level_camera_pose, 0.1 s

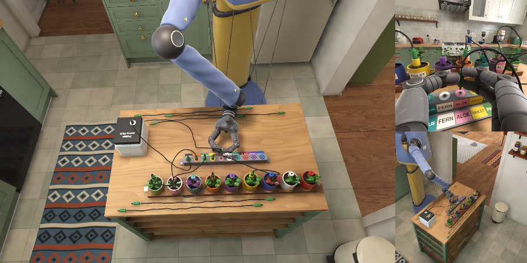R 63 1094 520, -22 9 -97, -97 3 22, 3, tips 0 -14 159, 15 10 160, -15 14 161. Base. Camera 2071, -4 87 50, 100 4 0
R516773380478509403403503522003t500500500i500500500m500500500 B500500500

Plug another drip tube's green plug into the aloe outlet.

R515777378477504403403500523000t500516489i500487492m500485492
